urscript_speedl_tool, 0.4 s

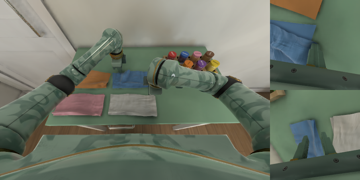R 79 391 241, 1 92 39, 0 39 -92, 33. L -94 450 381, 1 100 1, 0 -1 100, 0. Base. Head 0 62. Camera 1284, 0 88 47, 100 0 0

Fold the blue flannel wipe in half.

speedl(in_tool([0.000, 0.000, 0.000, 0.00, 0.00, 0.00]), a=5) # right
rq_move(179) # right
speedl(in_tool([0.037, 0.001, 0.001, 0.00, 0.00, 0.00]), a=5) # left
rq_move(255) # left
set_base([0.000, 0.000, 0.000])
set_head([0.00, 0.00])
